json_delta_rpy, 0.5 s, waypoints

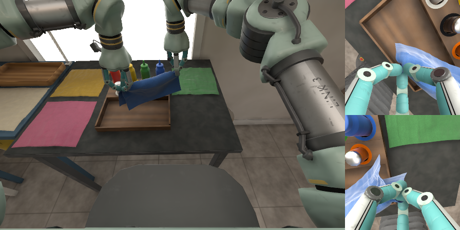R 620 -22 180, 3 -8 -100, -58 -82 5, 9, tips 0 -1 146, -13 1 140, -20 13 145. L 509 183 179, -1 9 -100, 100 -5 -2, 2, tips 0 10 145, 7 -5 144, -7 -5 144. Base. Head 0 50. Camera 104 1 509, 64 0 -77, 0 -100 0

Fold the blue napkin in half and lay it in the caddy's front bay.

{"right": {"position": {"x": -8.1, "y": 40.9, "z": 0.6}, "rotation": {"roll": -0.1, "pitch": 0.2, "yaw": -15.1}, "grip": 0.08, "thumb": {"thumb_x": 0.0, "thumb_y": 10.3, "thumb_z": -6.0}, "index": {"index_x": -0.1, "index_y": -9.4, "index_z": -2.7}, "middle": {"middle_x": 6.7, "middle_y": -5.0, "middle_z": -3.4}}, "left": {"position": {"x": 47.3, "y": 61.9, "z": -0.2}, "rotation": {"roll": 0.3, "pitch": -0.2, "yaw": -15.0}, "grip": 0.00, "thumb": {"thumb_x": 0.0, "thumb_y": -5.0, "thumb_z": -2.4}, "index": {"index_x": -5.5, "index_y": 3.8, "index_z": -3.2}, "middle": {"middle_x": 4.2, "middle_y": 3.3, "middle_z": -2.5}}, "base": {"forward": -0.1, "left": 0.0, "turn_left": 0.0}}
